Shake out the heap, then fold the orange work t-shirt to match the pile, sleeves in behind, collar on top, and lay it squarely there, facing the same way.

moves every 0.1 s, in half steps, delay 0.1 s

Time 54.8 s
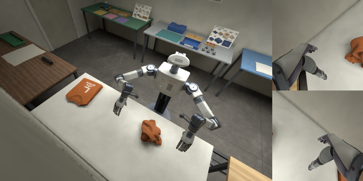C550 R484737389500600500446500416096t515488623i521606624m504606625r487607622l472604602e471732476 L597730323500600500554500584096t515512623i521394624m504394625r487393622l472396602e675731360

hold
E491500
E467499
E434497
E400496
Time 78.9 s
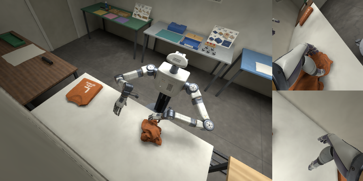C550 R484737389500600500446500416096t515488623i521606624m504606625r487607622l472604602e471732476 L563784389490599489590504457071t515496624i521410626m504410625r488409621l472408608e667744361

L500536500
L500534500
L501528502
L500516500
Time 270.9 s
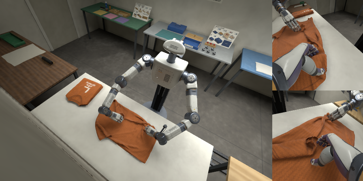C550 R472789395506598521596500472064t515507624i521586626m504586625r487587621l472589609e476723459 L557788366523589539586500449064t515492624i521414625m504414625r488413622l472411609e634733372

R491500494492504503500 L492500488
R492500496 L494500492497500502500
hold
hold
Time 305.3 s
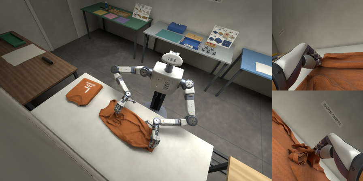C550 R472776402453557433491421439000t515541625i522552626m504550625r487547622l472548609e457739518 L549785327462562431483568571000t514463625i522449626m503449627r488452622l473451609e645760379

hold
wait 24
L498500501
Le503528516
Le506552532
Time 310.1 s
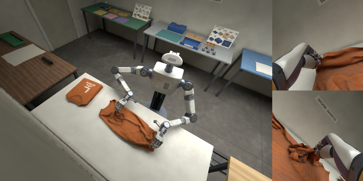C550 R473776407450557434479419446000t515542625i522552626m504550625r487547622l472548609e458741518 L551779327442557442518578560000t515463625i522449626m503449627r488452622l473451609e661781399

R504502514495510493500 L511498500488534492500
R505502515496508495500 L512500501490534491500
R506506515498508495500 L511504504490532493500
R505506515498508495500 L511504504490530493500
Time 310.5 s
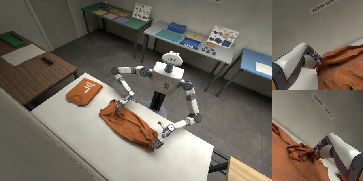C550 R473776410448557436472418450000t515542625i522552626m504550625r487547622l472548609e458743518 L553778328434556451534581547000t515463625i522449626m503449627r488453622l473451609e669776396

R504508514495508493500 L511506504489530494500
R505508511496508495500 L511504504489528494500
R505508511496506495500 L509508505490526493500
R505508511498506495500 L508508503493522494500
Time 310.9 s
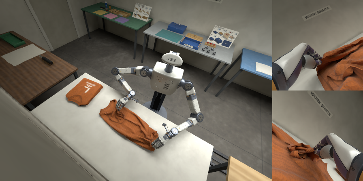C550 R474778413447557437467418453000t515542624i522552626m504550625r487547622l472548609e459745518 L555779329427556461546582533000t516463625i522449626m503449627r488453622l473451609e672774396

R505506511498506496500 L507506501493520494500
R503506507498504496500 L505506502494516496500
hold
R501502502
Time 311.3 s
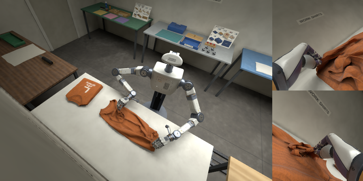C550 R475779415447558438463418456000t515542624i522552626m504550625r487547622l472548609e460747518 L556781330425558468553582523000t516463625i522449626m503450627r488453622l473451609e672773396

hold
hold
hold
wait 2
R489500500
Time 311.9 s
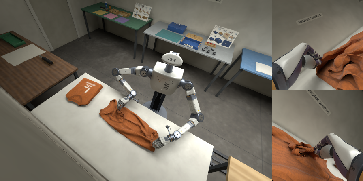C550 R475779415447558438462418456000t515542624i522552626m504550625r487547622l472548609e460747518 L556781330424558469553582522000t516463625i522449626m503450627r488453622l473451609e672773396

R478502499 L501504502501500497500
R470504500503500497500 L501508502
R470508500 L503514503502500495500
R476512500503502497500 L504518505
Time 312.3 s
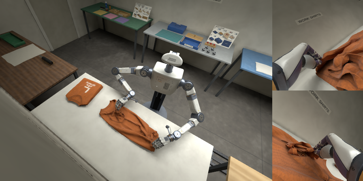C550 R471780415448559439461419455000t515542624i522552626m504550625r487547622l472548609e459745519 L556782331425559469554581522000t516463625i522449626m503450627r488453622l473451609e673773396

R479516498 L504520505
R487520499502500499500 L503524507
R491522500 L502522505
R496516502 L502516505
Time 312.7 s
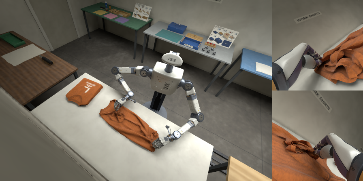C550 R467783415448560440461420454000t515542624i522552626m504550625r487547622l472548609e459743519 L557786332426560469555580523000t516463625i522449626m503450627r488453622l473451609e673774397

hold
L502500499
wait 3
Rt506538478l500501500 Ll500499500
R500498500t504526487i498485493m501497497r500505501l499505501 L500498500t503469485i498514493m502507494r499495500l498494501
Rt501502497i499503499m500510500r500511500l499515501 Lt500494496i499495500m501492498r500490500l498487501
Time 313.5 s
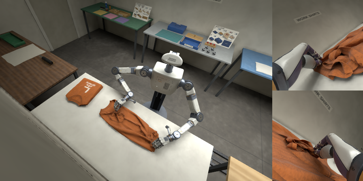C550 R467785415448560440461420454000t515542624i522552626m504550625r487547622l472549609e459744519 L557787332426560469555580523000t516463625i522449626m503450627r488453622l473451609e673775398

R499496498t500484500i498515500m500515500r499520500l500522500 L500496500t499512499i499485499m501484498r500482500l499482500
Rt499480500i498517500m500514500r500514500l501515499 Lt499516500i499483499m500486499r501487500
R500496500t500482501i498515499m500512500r501509499 L500496500t499516501i499486499m500488500r500491499
Rt500493500i499506499m500506500r501505500l501503499 Lt499506500i499495500m500495500r500494500l501494500
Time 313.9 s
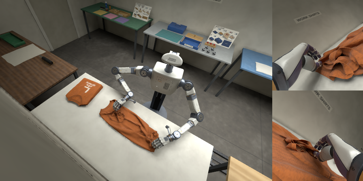C550 R467784415448560440461420454019t515531624i522564626m504564625r487565622l472569610e459744519 L557787332426560469555580523020t515470624i521435625m504436625r488437622l471434610e673775398

R501496502i499501500 L501496502t500501500l501496500
R505492507502498499500t500501500r500502500 L509490505t500499500i500501500
R508484514505496496500i500499500 L519482509r500499500
R513478520507496495500 L527474512
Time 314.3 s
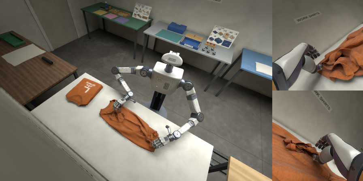C550 R467783415448561440461420454031t515524624i521570626m504570625r488570622l472572609e459743520 L558786332426560469555580523031t515476624i521430625m504431625r488431622l472428610e674774398

R512476523507496495500 L532472514
R508474518508494494500 L533470511501502497500
R503470512509490491500 L533468510502502495500
R497468508514486492500 L534464507502504490500
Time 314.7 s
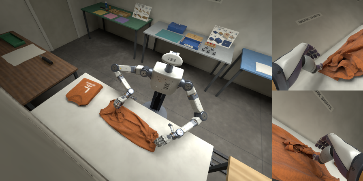C550 R470779419452565441459424449030t515524624i521569625m504570625r488570622l472572609e458734523 L564781335426560470556580523030t515476624i521431625m504431625r488430622l473428609e681769398

R490466507516482493500 L534464507504506485500
R481466511518480492500 L537462503505508482500
R473464512518478492500 L538462503507508482500
R465464515518478492500e530388539 L538464503507508482500e531404482
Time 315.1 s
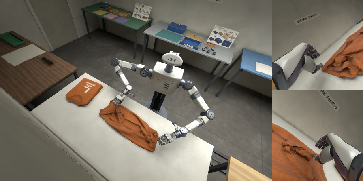C550 R468773421462573443462432437030t515524624i521569625m504570625r488570622l472572609e458717528 L570774336431567474563574523030t515476624i521431625m504431625r488430622l473428609e690753393

R459464516518478492500 L538464501506506480500e527406488
R452464519517480490500 L535466500506506480500
R444466521518480492500 L534466498504508481500
R439466520518480492500 L531470497504508481500
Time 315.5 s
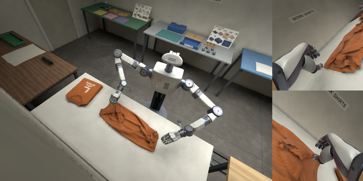C550 R461767424474582449469443424030t515525624i521569625m504570625r488570622l472572609e464697535 L578767337439577480573564523030t515476624i521431625m504431625r488430622l473428609e696735390

R434468518518478492500 L532472494506508480500
R431470517518480492500 L528474494507506482500
R428474516516482493500 L525476493505506482500
R430476516515484494500 L523480492504506485500
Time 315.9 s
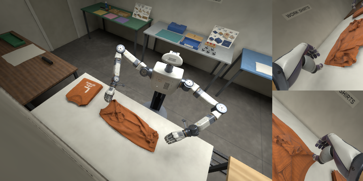C550 R449761428485589456477454414030t515525624i521569625m504570625r488570622l472572609e470688540 L584762337448584486582554521030t515476624i521430625m504431625r488430622l473428609e698725390

R433478512513484494500 L520482491502506486500
R439480510513486494500 L516484491503504488500
R446484506511490495500 L513486490504504489500
R467492504507494497500
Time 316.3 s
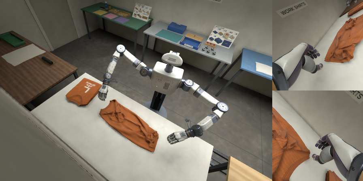C550 R436756430493593464485463408030t515525624i521569625m504570625r488570622l472572609e470689540 L589758335456589490587545519030t515476624i521431625m504431625r488430622l473428609e698721390

R486496502 L504498498501500497500
hold
R500500500
L500500500
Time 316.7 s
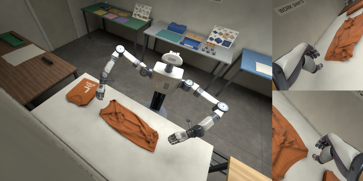C550 R431755431495594467487466407030t515525624i521569625m504570625r488570622l472572609e469689538 L590758335459591491589542519030t515476624i521431625m504431625r488430622l473428609e697720389

B500498505
B499492519
B497485537
B496480550
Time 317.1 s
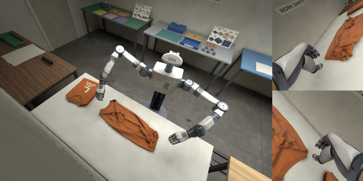C550 R432755428496594467489466406030t515525624i521569625m504570625r488570622l472572609e467689536 L592758335459591490588542521030t515476624i521430625m504431625r488430622l473428609e698720392

B495479551
B495483542
B497490525
hold
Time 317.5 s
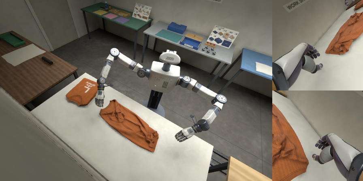C550 R435755410501594466502466406030t515525624i521569625m504570625r488570622l472572609e455689522 L607757341461591484584542534030t515476624i521431625m504431625r488430622l473428609e704720412

hold
hold
hold
hold
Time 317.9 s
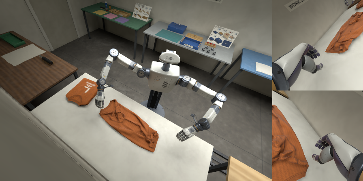C550 R436755408501594466504466406030t515525624i521569625m504570625r488570622l472572609e454689520 L609758342461591484584542535030t515476624i521431625m504431625r488430622l473428609e705720415

hold
L496498499499500502500
L484490500496502507500
L467478498491504513500
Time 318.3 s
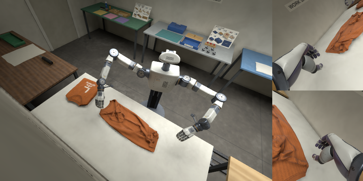C550 R436755408501594466504466406030t515525624i521569625m504570625r488570622l472572609e454689520 L608757342461590484584543535030t515476624i521431625m504431625r488430622l473428609e705720414

L450464496486504520500
L435454495484502527500e486508483
L426444493479500534500e478510477
L421438488478496536500e478514477
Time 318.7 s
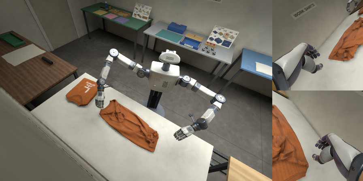C550 R436755408501594466504466406030t515525624i521569625m504570625r488570622l472572609e454689520 L599751341450583478578555529030t515476624i521430625m504431625r488430622l473428609e703722412

L422434484478488538500e471524472
L427436479480480538500e469532473
L436446474485474532500
L445462470492466527500e462540472
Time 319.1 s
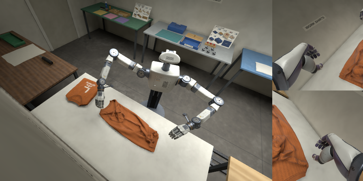C550 R436755408501594466504466406030t515525624i521569625m504570625r488570622l472572609e454689520 L584738337434565463561576524030t515476624i521430625m504431625r488430622l473428609e697725407

L454484472502462516500e460540473
L463512476511462503500e457548476
L468538487518464491500e455548478
L472562503526470481500e456548482
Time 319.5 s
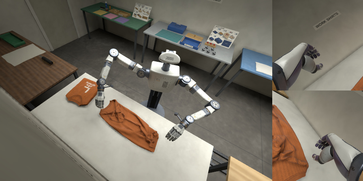C550 R436755408501594466504466406030t515525624i521569625m504570625r488570622l472572609e454689520 L575733331437557447544582536030t515476624i521430625m504431625r488430622l473428609e690732401

L475582523532480470500e455548484
L477592543536490462500e458546488
L478596563539502457500e459546492
L480590577537512456500e461542493
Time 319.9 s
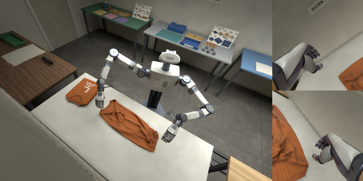C550 R436755408501594466504466406030t515525624i521569625m504570625r488570622l472572609e454689520 L570749334456576452550564558030t515476624i521430625m504431625r488430622l473428609e681742398

L484580586535520458500e464538496
L489568589532526461500e468534497
L493552582527528467500e473528498
L497540573520526474500e477524499
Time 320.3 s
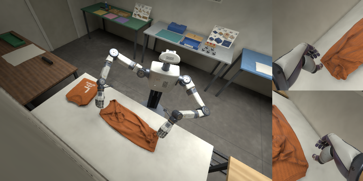C550 R436755408501594466504466406030t515525624i521569625m504570625r488570622l472572609e454689520 L568765351476594477570533563030t515476624i521430625m504431625r488430622l473428609e674750397

L500526558516522482500e482516500
L499516539511516487500e488512501
L499508521506510492500
hold
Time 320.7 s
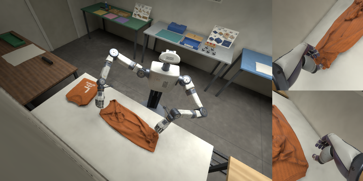C550 R436755408501594466504466406030t515525624i521569625m504570625r488570622l472572609e454689520 L567771363487599491583516554030t515476624i521430625m504431625r488430622l473428609e671754397

hold
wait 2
R500500498
R501502496498498500500
R502504489495498503500
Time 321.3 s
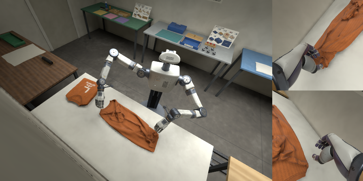C550 R436755408501594466504466406030t515525624i521569625m504570625r488570622l472572609e454689520 L567772364488599492584514553030t515476624i521430625m504431625r488430622l473428609e670754397

R503506481491496504500
R506506474489496505500
R506508468487496507500e487528489
R507510461484494510500e484536483
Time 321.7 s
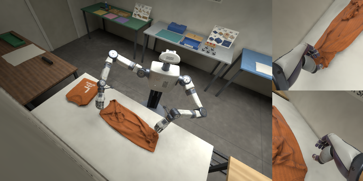C550 R437756404500592461507461408030t515525624i521569625m504570625r488570622l472572609e452693520 L567772364488599492584514553030t515476624i521430625m504431625r488430622l473428609e670754397

R509512453482494511500e481544482
R512514448481494513500e480554478
R515516443479496515500e480562476
R518518438479498515500e481568472
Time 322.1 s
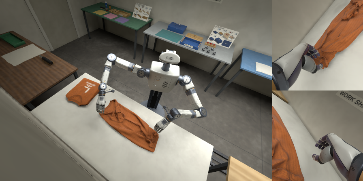C550 R439758395494586450514451414030t515525624i521569625m504570625r488570622l472572609e448701516 L567772364489599492584514553030t515476624i521430625m504431625r488430622l473428609e670754397

R520518431480498517500e481572464
R524522428482500519500
R531524424482500521500
R539528423487502522500
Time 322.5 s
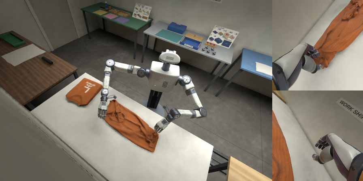C550 R442762381485578439521442421030t515525624i521569625m504570625r488570622l472572609e445715509 L567772364488599492584514553030t515476624i521430625m504431625r488430622l473428609e670754397

R546528419489502523500e496584433
R556528416494500526500e501584428
R566534416498500527500e508586422
R576528415503498528500e515584412
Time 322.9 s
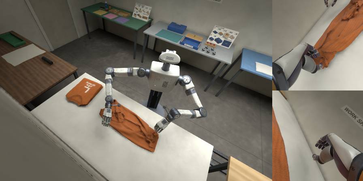C550 R452768366474570434530441425030t515525624i521569625m504570625r488570622l472572609e444730497 L567772364489599492584514553030t515476624i521430625m504431625r488430622l473428609e670754397

R588528415505496530500e524582406
R601522416508492533500e535580399
R608516418511490534500e544572394
R612506421512490534500e554568392
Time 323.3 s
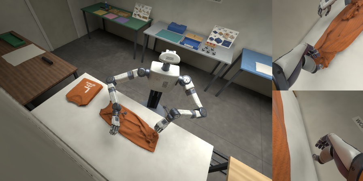C550 R469772349462566435543451424030t515525624i521569625m504570625r488570622l472572609e449746479 L567772364489599492584514553030t515476624i521430625m504431625r488430622l473428609e670754397

R615500424512488534500e562560392
R619492430512486534500e571554396
R622486435512484532500e580548398
R624484443515482529500e585540403
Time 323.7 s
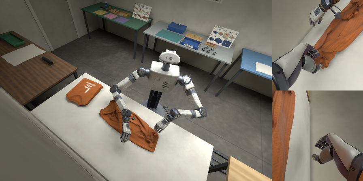C550 R492772335453562437559469425030t515525624i521569625m504570625r488570622l472572609e461758459 L567772364489599492584514553030t515476624i521430625m504431625r488430622l473428609e670754397

R625486449519480526500e590528404
R629496454526476520500e594512405
R630510458537474509500e595494407
R619524465548476494500
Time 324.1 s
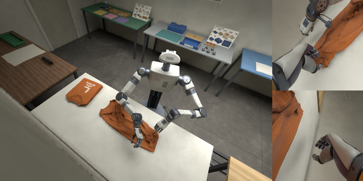C550 R516770326452563439572490432030t515525624i521569625m504570625r488570622l472572609e478764440 L567772364489599492584514553030t515476624i521430625m504431625r488430622l473428609e670754397

R599530474551480483500
R574528484550486475500e551448438
R558520494547492472500e539446449
R545508499542496471500e529446458
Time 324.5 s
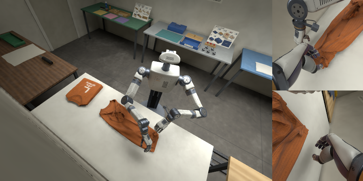C550 R535777322466585460580504440030t515525624i521569625m504570625r488570622l472572609e493757425 L567772364488599492584514553030t515476624i521430625m504431625r488430622l473428609e670754397

R540500503538498472500e526450465
R535492502535498473500e525450469
R533486502529500476500e524454473
R528480504525500477500e521458478
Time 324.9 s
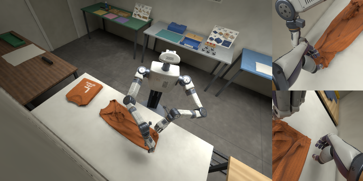C550 R544777324483597483582504443030t515525624i521569625m504570625r488570622l472572609e499747417 L567772364488599492584514553030t515476624i521430625m504431625r488430622l473428609e670754397

R526478504521500478500e518462481
R521476503520500481500e518466487
R519478503517500484500e516472488
R515478502513500486500e514476490
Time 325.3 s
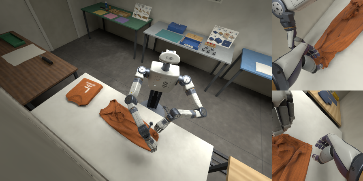C550 R549773325496600497582502443030t515525624i521569625m504570625r488570622l472572609e503739413 L567772364488599492584514553030t515476624i521430625m504431625r488430622l473428609e670754397

R513482501510502489500e511482493
R509488502506502492500e506486492
R504492501
R502496500501500498500
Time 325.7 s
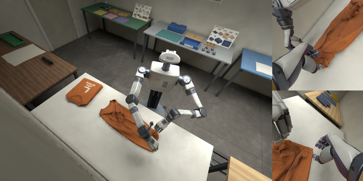C550 R552770326503600504582500443030t515525624i521569625m504570625r488570622l472572609e505735412 L567772364488599492584514553030t515476624i521430625m504431625r488430622l473428609e670754397

hold
hold
hold
R498514500t500495500i500505500m500505500r500505500l500505500 L500512500500498500500t500503500i500497500m500497500r500497500l500497500
R498528500 L498526500
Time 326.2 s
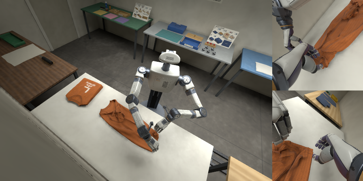C550 R552769326503600504582500443030t515525624i521569625m504570625r488570622l472572609e506735412 L567772364488599492584514553030t515476624i521430625m504431625r488430622l473428609e670754397

R496544499 L496538501500496500500
R497550497 L496544499500494500500
R497556497 L496548499500494500500
R498558499 L496552499500494500500
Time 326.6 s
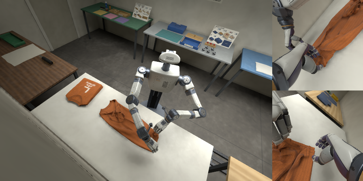C550 R551777325503600504582500443040t515520624i521574625m504575625r488575622l472576609e506738412 L567778364489599492582514555036t515478624i521428625m504428625r488427622l473425609e670757399

R498556499 L496550499500494500500
R498554499 L495548497500494500500
R498546499 L495542497500494502500
R498540499500500502500 L498534499
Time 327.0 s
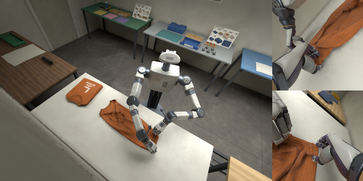C550 R551787325503600504582500443040t515520624i521574625m504575625r488575622l472577609e508743413 L566788364489599492580514558036t515479624i521428625m504428625r488427622l473425609e670762401

R498524499 L498522500500498500500
hold
Rm500500501
Rt500499501
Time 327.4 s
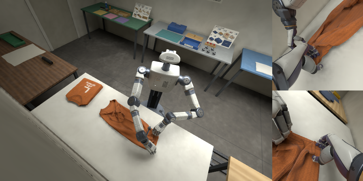C550 R550792325503600504582500443040t515520624i521574625m504574625r488575622l472577609e510744413 L566792364489599492579514560035t515478624i521428625m504428625r488427622l473425609e669764402

hold
Rt500504500i500495500m500496500r500495500l500494500 Lt500495500i500504500m500505500r500505500l500504500
Rt500505500m500495500
Rt500505500i500495500r500495500l500494500 Li500504500m500505500r500505500l500504500
Rt500505500i500495500m500496500r500495500l500495500 Lt500496500i500504500m500505500r500505500l500505500
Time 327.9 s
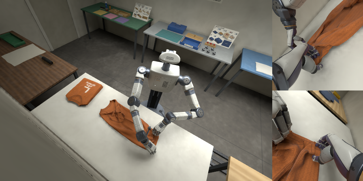C550 R550792325502600504582500443034t515521624i521571625m504571625r488571622l472572609e510744413 L566792364489599492579514560030t515476624i521430625m504431625r488431622l473428609e669764402

Rt500505500i500495500m500496501r500495500l500495500 Lt500496500i500504500m500505500r500505500l500505500
Rt500506500i500495500m500496501r500495500l500495500 Li500504500m500505500r500506500l500505500
Rt500506500i500495500m500495500r500495500l500495500 Lt500496500i500504500m500505500r500506500l500506500
Rt500507500i500495500m500495500r500495500l500495500 Lt500496500i500504500m500505500r500506500l500506500
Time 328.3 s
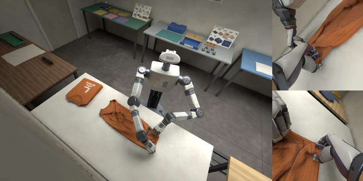C550 R550792325502600504582500443025t515525625i521565625m504566625r488565622l472566609e510744413 L565792364489599492579514560021t515472624i521435625m504437625r488437622l473434610e669764402

Rt500507499i500495500m500495500r500495500l500495500 Lt500496500i500505500m500505500r500506500l500506500
Rt500508499i500495500m500495500r500495500l500495500 Lt500496500i500505500m500505500r500506500l500506500
Rt500507499i500494500m500495500r500495500l500495500 Lt500496500i500505500m500506500r500506499l500506500
Rt500506500i500494500m500495500r500495500l501495500 Lt500495500i500505500m500506500r500506499l500506500
